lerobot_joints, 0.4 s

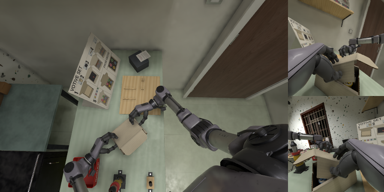R joints 5 8 68 90 -87 -56, 349 -87 108, -41 76 -51, 66 63 41, 32, tips 15 24 124, 23 70 125, 5 73 125, -12 42 59, -27 39 54. L joints -4 8 78 92 -77 -54, 335 70 108, -29 -82 -50, -75 52 -41, 33, tips 15 -24 124, 23 -70 125, 5 -73 125, -12 -41 59, -27 -38 54. Torso joints 643. Base. Camera 205 -34 930, 29 -22 -93, -60 -80 0
{"right_j1.pos": 5.2, "right_j2.pos": 8.4, "right_j3.pos": 68.0, "right_j4.pos": 90.2, "right_j5.pos": -86.8, "right_j6.pos": -56.2, "right_grip.pos": 33, "right_thumb_x.pos": 14.7, "right_thumb_y.pos": 24.4, "right_thumb_z.pos": 123.9, "right_index_x.pos": 22.5, "right_index_y.pos": 69.9, "right_index_z.pos": 125.1, "right_middle_x.pos": 5.0, "right_middle_y.pos": 72.7, "right_middle_z.pos": 125.1, "right_ring_x.pos": -11.6, "right_ring_y.pos": 41.8, "right_ring_z.pos": 59.4, "right_little_x.pos": -27.5, "right_little_y.pos": 39.0, "right_little_z.pos": 53.7, "left_j1.pos": -3.6, "left_j2.pos": 7.7, "left_j3.pos": 78.0, "left_j4.pos": 92.4, "left_j5.pos": -76.9, "left_j6.pos": -53.7, "left_grip.pos": 34, "left_thumb_x.pos": 14.6, "left_thumb_y.pos": -23.5, "left_thumb_z.pos": 123.6, "left_index_x.pos": 22.5, "left_index_y.pos": -69.8, "left_index_z.pos": 124.7, "left_middle_x.pos": 5.0, "left_middle_y.pos": -73.2, "left_middle_z.pos": 124.8, "left_ring_x.pos": -11.6, "left_ring_y.pos": -41.2, "left_ring_z.pos": 59.0, "left_little_x.pos": -27.3, "left_little_y.pos": -38.5, "left_little_z.pos": 54.0, "t1.pos": 642.9, "forward.pos": 0.0, "left.pos": 0.0, "turn_left.pos": 0.0}

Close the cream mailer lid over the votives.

{"right_j1.pos": 4.5, "right_j2.pos": 9.0, "right_j3.pos": 70.2, "right_j4.pos": 90.5, "right_j5.pos": -86.9, "right_j6.pos": -54.3, "right_grip.pos": 35, "right_thumb_x.pos": 15.2, "right_thumb_y.pos": 23.2, "right_thumb_z.pos": 123.9, "right_index_x.pos": 22.5, "right_index_y.pos": 71.1, "right_index_z.pos": 125.1, "right_middle_x.pos": 5.0, "right_middle_y.pos": 71.3, "right_middle_z.pos": 125.0, "right_ring_x.pos": -11.5, "right_ring_y.pos": 40.9, "right_ring_z.pos": 63.1, "right_little_x.pos": -27.4, "right_little_y.pos": 37.9, "right_little_z.pos": 56.3, "left_j1.pos": -3.6, "left_j2.pos": 7.6, "left_j3.pos": 78.2, "left_j4.pos": 92.1, "left_j5.pos": -76.8, "left_j6.pos": -53.3, "left_grip.pos": 36, "left_thumb_x.pos": 15.2, "left_thumb_y.pos": -22.5, "left_thumb_z.pos": 124.1, "left_index_x.pos": 22.5, "left_index_y.pos": -70.9, "left_index_z.pos": 124.7, "left_middle_x.pos": 5.0, "left_middle_y.pos": -71.8, "left_middle_z.pos": 124.9, "left_ring_x.pos": -11.5, "left_ring_y.pos": -40.7, "left_ring_z.pos": 62.7, "left_little_x.pos": -27.3, "left_little_y.pos": -38.5, "left_little_z.pos": 56.2, "t1.pos": 642.8, "forward.pos": 0.0, "left.pos": 0.0, "turn_left.pos": 0.0}
